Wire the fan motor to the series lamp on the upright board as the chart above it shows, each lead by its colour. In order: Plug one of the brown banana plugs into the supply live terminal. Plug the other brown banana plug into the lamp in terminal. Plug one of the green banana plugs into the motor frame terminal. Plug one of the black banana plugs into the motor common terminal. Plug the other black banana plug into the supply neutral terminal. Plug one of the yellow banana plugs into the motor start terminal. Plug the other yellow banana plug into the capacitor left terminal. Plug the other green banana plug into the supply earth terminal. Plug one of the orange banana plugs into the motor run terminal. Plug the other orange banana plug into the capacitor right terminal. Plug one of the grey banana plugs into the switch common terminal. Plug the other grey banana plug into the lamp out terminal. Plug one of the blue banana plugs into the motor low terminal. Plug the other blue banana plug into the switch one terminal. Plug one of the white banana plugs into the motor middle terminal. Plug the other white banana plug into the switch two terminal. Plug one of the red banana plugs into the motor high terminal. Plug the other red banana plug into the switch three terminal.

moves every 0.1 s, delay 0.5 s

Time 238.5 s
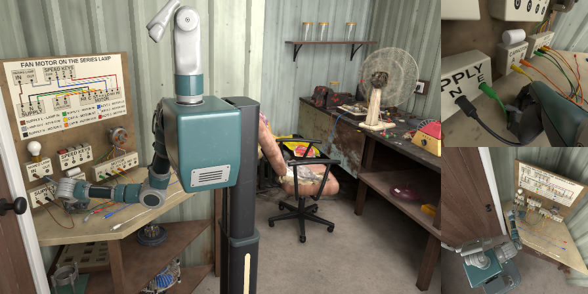C521 R342682541458590513529500596001t518534606i519556608m506544567r490540560l479540554e439642509

R510452507484513507500t501508496i502492496m500501499r500501499e483495497
R506457510482514508500t501509496r499501499l500500499e476493495
R501462513483513508500i501491494m500500499e472490497
R495467516484512507500t502510495r500501499e469487500
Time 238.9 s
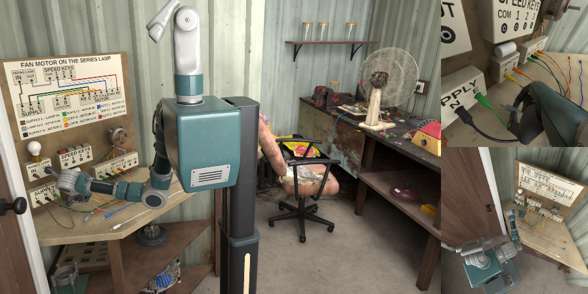C521 R347668540457590510532505594001t517534607i519556608m506544564r490541558l478541552e441643509

R491473517487510505500t501508496i500493496r500501499
R488483516493506503500t501505498i499496498
R489491512497503502500
R494496506m500500501
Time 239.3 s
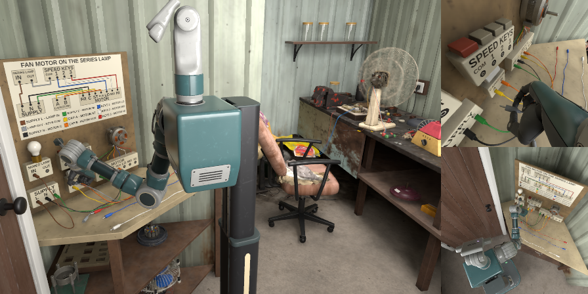C521 R350650542449586500546527585001t517534606i520556608m506545563r490542557l478542552e436642508

Ri501495497r500500501
hold
hold
hold
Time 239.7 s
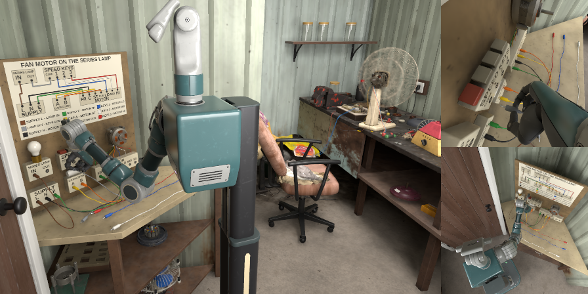C521 R346639549442581492554546571001t517534606i519556608m506545563r490543556l478542551e424636509

hold
R499499502500501500500
R497499503500502499500
R496498503
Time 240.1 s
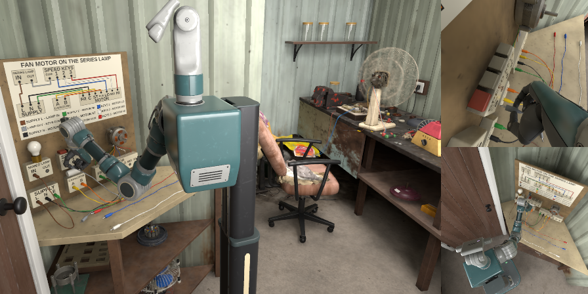C521 R344638551441581491554547570001t517534606i519556608m506545563r490543556l478542551e422635509

R497499502
R498499502
R499499502
hold
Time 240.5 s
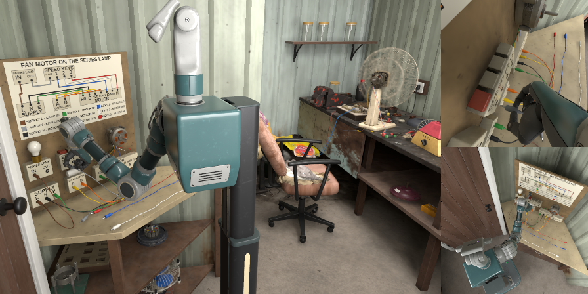C521 R343638551442581492555547569001t517534606i519556608m506545563r490543557l478542551e421634509

hold
hold
R499499501t502508496i502492496m500500501l501500501
R498499502t502512494i502488493
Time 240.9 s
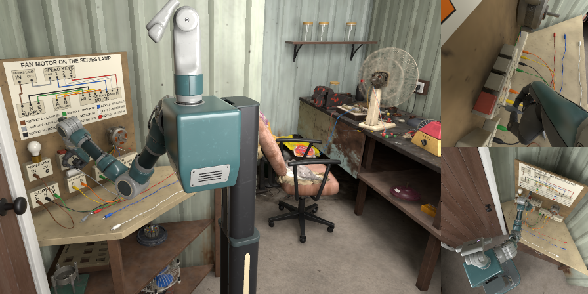C521 R341638552442581492556546569001t517534606i519556608m506545563r490543557l478542551e419633510

R497498502t503516491i503485490
R496498502t503518490i502482488m500500499
R495497501t504520488i501480485r500500499l500500499
R495498501t505522486i504478484
